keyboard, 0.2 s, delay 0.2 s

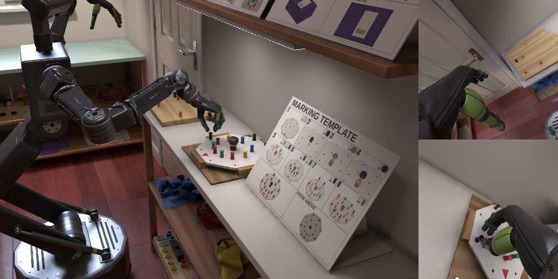R 6 605 1389, 8 100 1, 98 -8 17, 12, tips 14 34 124, 24 62 125, 6 59 125, -10 42 56, -22 41 51. L -446 342 1885, 0 100 0, -92 0 -38, 96, tips 15 12 123, 21 -106 124, 4 -106 125, -13 -107 122, -28 -104 102. Base. Camera 685, 0 42 91, 100 0 0

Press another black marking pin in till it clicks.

R> z3
